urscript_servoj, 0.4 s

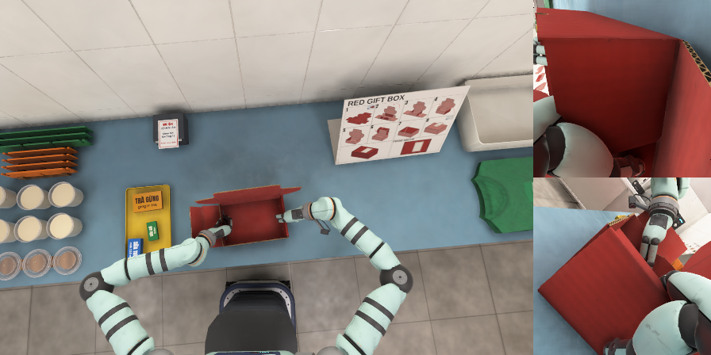R joints 77 63 -75 89 -57 57 83, 527 -128 824, 4 27 -96, -11 96 27, 9, tips 9 33 104, 17 54 104, 4 54 104. L joints 73 64 -74 123 -161 49 165, 527 104 828, 66 12 -74, -10 99 6, 0, tips 14 -33 104, 19 -43 105, 4 -42 105. Torso joints 167. Base. Camera 429 -64 1990, 21 0 -98, -2 -100 0
servoj([1.3458, 1.0998, -1.3050, 1.5574, -0.9905, 0.9905, 1.4506]) # right
rq_move(227) # right
set_thumb([0.009, 0.033, 0.104]) # right
set_index([0.017, 0.054, 0.104]) # right
set_middle([0.004, 0.054, 0.104]) # right
servoj([1.2727, 1.1094, -1.2862, 2.1383, -2.8053, 0.8629, 2.8782]) # left
rq_move(255) # left
set_thumb([0.014, -0.033, 0.104]) # left
set_index([0.019, -0.043, 0.105]) # left
set_middle([0.004, -0.042, 0.105]) # left
set_torso([0.167])
set_base([0.000, 0.000, 0.0000])

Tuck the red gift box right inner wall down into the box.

servoj([1.2992, 1.0722, -1.2833, 1.5031, -0.9523, 1.0151, 1.3755]) # right
rq_move(255) # right
set_thumb([0.014, 0.047, 0.099]) # right
set_index([0.017, 0.051, 0.104]) # right
set_middle([0.003, 0.052, 0.103]) # right
servoj([1.2712, 1.1025, -1.2891, 2.1218, -2.8033, 0.8544, 2.8756]) # left
set_thumb([0.018, -0.062, 0.089]) # left
set_index([0.016, -0.028, 0.097]) # left
set_middle([0.004, -0.027, 0.095]) # left
set_torso([0.166])
set_base([0.000, 0.000, -0.0003])
